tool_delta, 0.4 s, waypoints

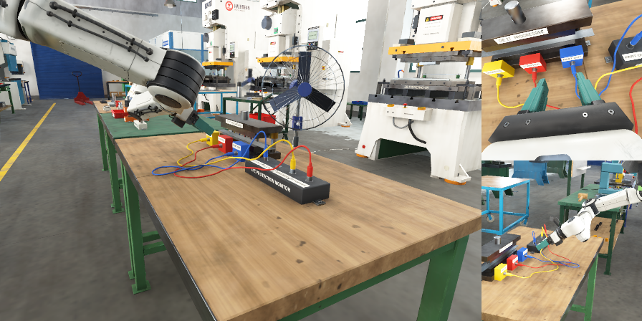R -118 179 1005, 69 61 39, 49 0 -87, 57. Base. Camera 295, 0 28 96, 100 -1 0

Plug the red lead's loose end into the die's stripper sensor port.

R497533481500500499512 B500500500
